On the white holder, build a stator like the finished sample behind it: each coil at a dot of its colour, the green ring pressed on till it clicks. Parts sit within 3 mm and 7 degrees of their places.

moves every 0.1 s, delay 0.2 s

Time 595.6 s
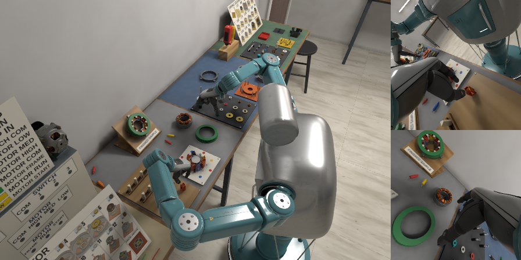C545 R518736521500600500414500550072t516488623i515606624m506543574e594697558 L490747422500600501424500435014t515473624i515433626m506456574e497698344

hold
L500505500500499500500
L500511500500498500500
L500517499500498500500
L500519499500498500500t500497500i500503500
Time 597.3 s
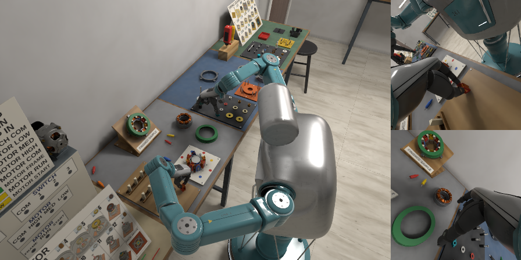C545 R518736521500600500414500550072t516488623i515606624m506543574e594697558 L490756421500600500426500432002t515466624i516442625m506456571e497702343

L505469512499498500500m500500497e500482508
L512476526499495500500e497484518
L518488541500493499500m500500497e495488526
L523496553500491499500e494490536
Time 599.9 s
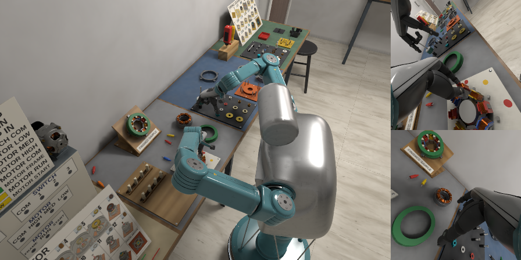C545 R518736521500600500414500550072t516488623i515606624m506543574e594697558 L510755469499600497478497403002t515466624i516442625m506456563e499681380

L497500495499516500500e493519497
L497500494499516500500
L497500495499510500500
L497500496499503501500t502491497i502509497m500499499
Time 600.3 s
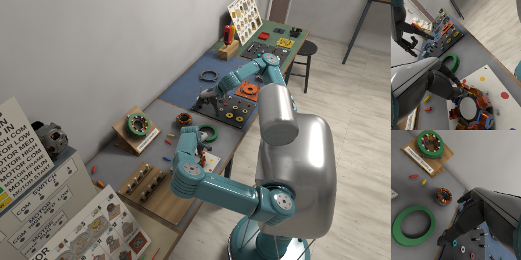C545 R518736521500600500414500550072t516488623i515606624m506543574e594697558 L510755467498600496463496407002t515466624i516442625m506456563e497687379

L498500497t500497499i500503499m500499500
L499500498t500501500i500499500m500501500
L499500499t500501500m500501501
Lt500502500i500498500
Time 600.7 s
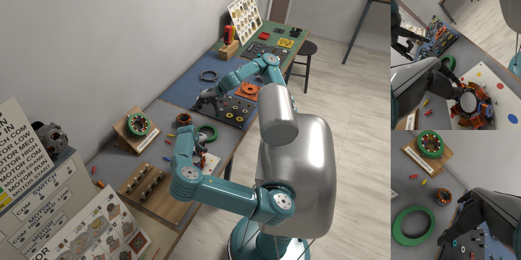C545 R518736521500600500414500550072t516488623i515606624m506543574e594697558 L509755465497600495455495411003t515466624i516441626m506455563e496689378

Lt500502500i500498500
Lt500506500i499493500m500500501
Lt500505500m500501505
Lt500503500m500500504
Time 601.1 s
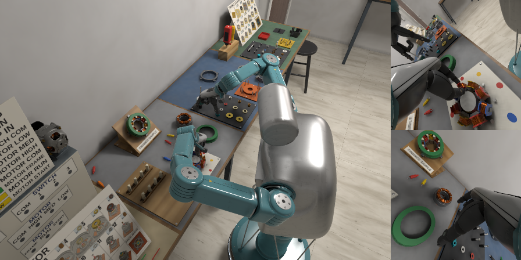C545 R518736521500600500414500550072t516488623i515606624m506543574e594697558 L509755465497600495455495411006t515469624i516439626m507456564e496689378

Lm500502505
Lm500500506
L501500500
hold
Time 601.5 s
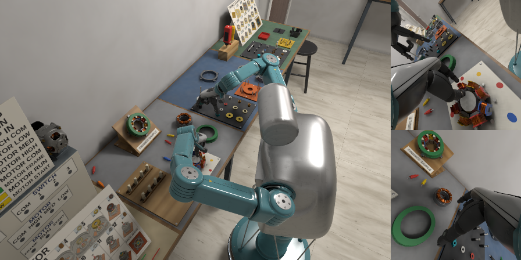C545 R518736521500600500414500550072t516488623i515606624m506543574e594697558 L509755465497600495455495411013t515473624i515433626m507457568e496689378

Lm500499502
hold
hold
R500498500 L500498499e499504499
R501492500e499501500 L501492499e497515495
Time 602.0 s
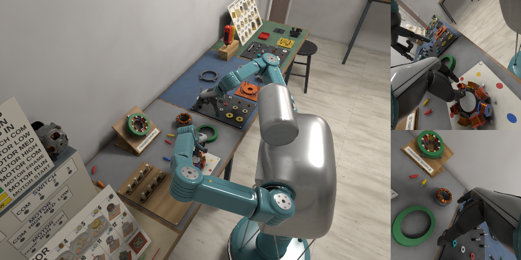C545 R518736521500600500414500550072t516488623i515606624m506543574e594697558 L509755465497600495455495411014t515473624i515433626m507457574e496689378

R501483499500500501500e498499500 L501484500e498519494
R501477500e498495499 L500477500500500501500e501517496
R501475500e497491498 L500475500e504511498
R500478500e498489498 L500478500e506504500
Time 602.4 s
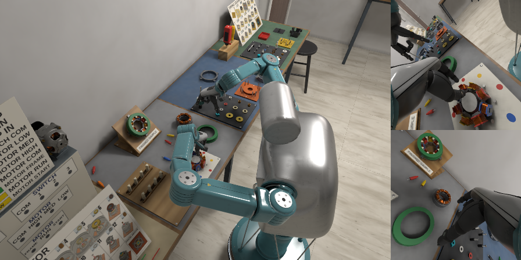C545 R519733521500600500414500550072t516488623i515606624m506543574e594697558 L509752465497600495455495411014t515473624i515433626m507456574e495693376

R500480500e499488497 L500481500e507499501
R500480500e499487497 L500480500e508497502
R500479500e499486497 L500478500e508496502
R500481500e500487497 L500481500e508495502
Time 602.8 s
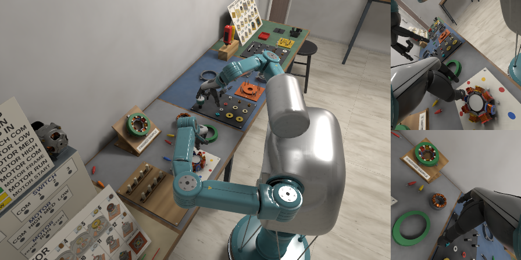C545 R519723521499600500414499550072t516488623i515606624m506543574e593692557 L509742465496600495455494411014t515473624i515433626m507456574e498696376

R499482500e499489497 L500482500e508495503
R499482500e498490497 L500482501e509496504
R499482500e498491496 L500483500e510498505
R499487500e499493496 L499487500500500499500e511500505
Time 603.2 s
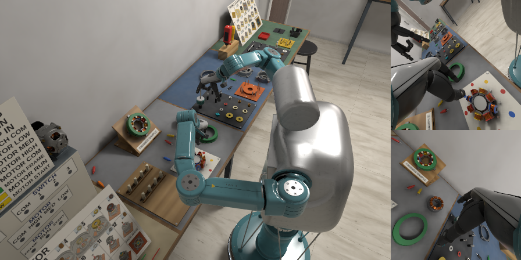C545 R519714521499600500414499550072t516488623i515606624m506543574e593687556 L509733465496600495455494411014t515473624i515433626m507456574e501694377

R499495501500500499500e498501497 Le508506505
Re497505498
hold
hold
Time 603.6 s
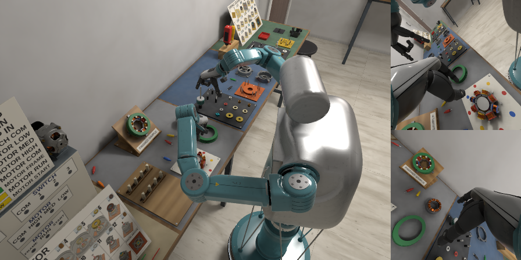C545 R518708521500600500414500550072t516488623i515606624m506543574e592685554 L509727465497600495455495411014t515473624i515433626m507456574e505694378

R501498499
hold
B507498496
B520495488
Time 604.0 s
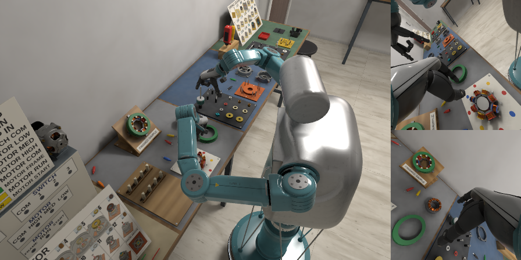C545 R518709521500600500414500550072t516488623i515606624m506543574e592686554 L509728465497600495455495411014t515473624i515433626m507456574e505695379

B535492479
B546490472
B551489470
B547490472
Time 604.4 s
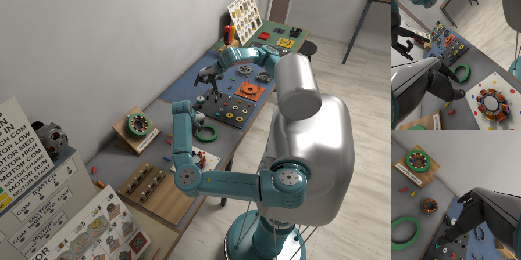C545 R515708528500600500415500553072t516488623i515606624m506543574e589686559 L504728472497600496452495412014t515473624i515433626m507456574e497695386

B538492477
B523495485
hold
hold
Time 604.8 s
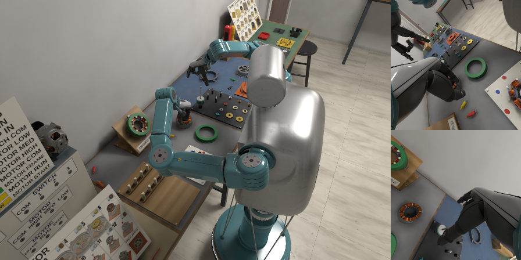C545 R505709546500600500420500560072t516488623i515606624m506543574e583686570 L489728492497600495445494417014t515473624i515433626m507456574e476695406

hold
hold
hold
hold
